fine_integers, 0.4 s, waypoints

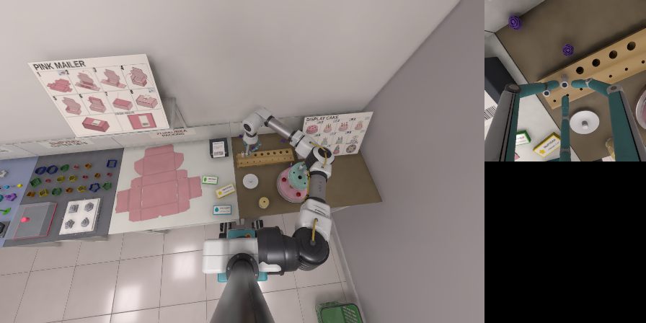R 588 -66 98, 0 0 -100, -78 -62 0, 28, tips 0 -20 200, 18 10 199, -18 10 199. Base. Camera 49 -8 1113, 42 -1 -91, -3 -100 0
58843,-6624,9836,-28278,13628,68,2753,0,-1998,19968,1755,978,19931,-1767,1023,19945,0,0,0

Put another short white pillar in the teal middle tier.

59003,-6559,6528,-28384,13532,9,2773,0,-2016,19973,1789,988,19940,-1728,1064,19955,-5,3,1
